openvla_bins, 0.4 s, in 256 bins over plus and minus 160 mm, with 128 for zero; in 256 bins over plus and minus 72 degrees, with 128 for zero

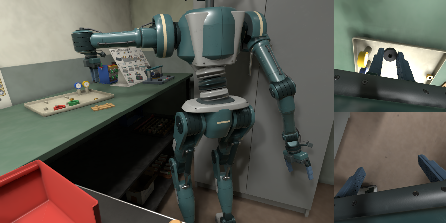R 697 322 1027, 31 95 10, 22 3 -98, 110. L -418 -186 1133, 5 94 34, 71 21 -67, 26. Base. Camera 1181, -5 -94 -34

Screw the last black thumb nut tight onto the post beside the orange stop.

128 128 128 128 128 128 255 156 100 150 126 101 119 42 128 128 128
